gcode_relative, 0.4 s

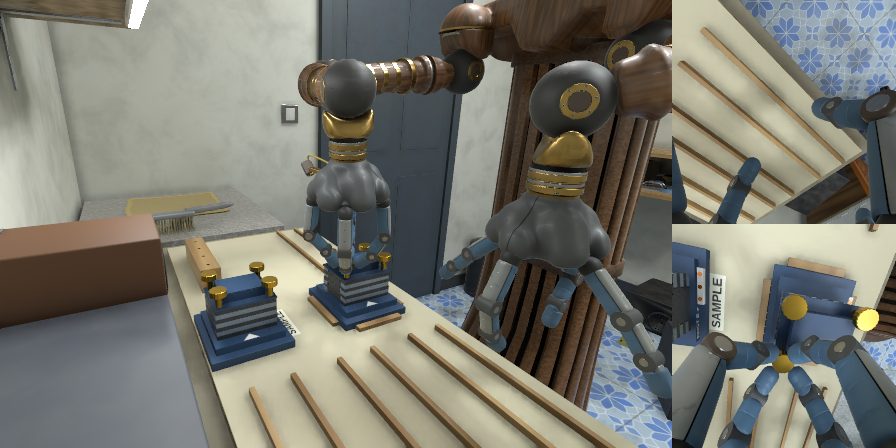R 659 148 129, -7 -7 -100, -85 52 2, 21, tips 0 -21 176, 19 0 176, 0 20 176, -21 -1 177. L 530 409 114, 0 0 -100, -100 -6 0, 88, tips 0 54 179, 146 0 158, 0 -54 179, -146 0 157. Camera 951 688 391, -42 -85 -31, -90 44 2

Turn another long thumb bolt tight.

T1 G91 G1 X-0.4 Y0.0 Z0.1 A3.2 B2.0 C40.5 S5.9
T1 M100 (index) 1.0 0.2 0.9
T2 G91 G1 X-0.1 Y0.1 Z0.0 A0.0 B0.0 C0.0 S88.1
